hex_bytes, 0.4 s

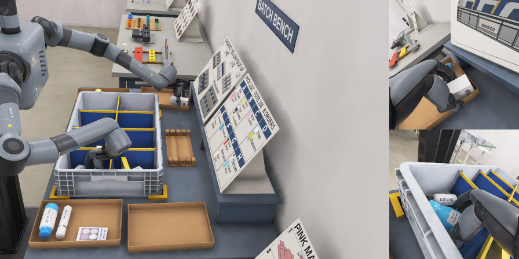R -296 925 1127, -14 98 -12, -60 1 80, 52, tips 17 11 124, 26 79 124, 6 79 125, -15 77 121. L 7 920 1774, 18 98 -3, -16 0 -99, 51, tips 17 -13 124, 27 -80 125, 6 -80 124, -16 -81 121. Base. Camera 972, 5 52 85, 100 -9 0

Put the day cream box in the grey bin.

7DA8058B08008008009EB8008008008008008008008008008008008008017FE80F800800800779800800800800800800800800800800800800800800800
